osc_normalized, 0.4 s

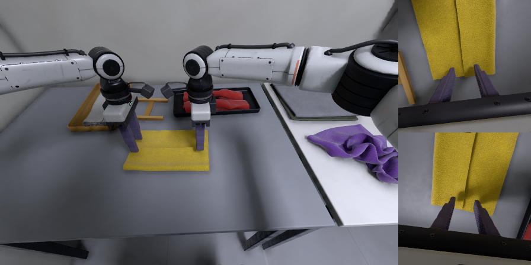R 495 -2 40, -8 0 -100, 100 4 -8, 45. L 488 210 40, -9 0 -100, -100 -3 9, 46. Base. Head 0 48. Camera 149 0 467, 67 0 -74, 0 -100 0

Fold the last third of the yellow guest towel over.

[0.143, 0.038, -0.010, -0.003, -0.105, -0.010, 0.29, 0.150, -0.029, -0.013, 0.000, -0.134, -0.002, 0.28, 0.000, 0.000, 0.000, 0.000, 0.000]
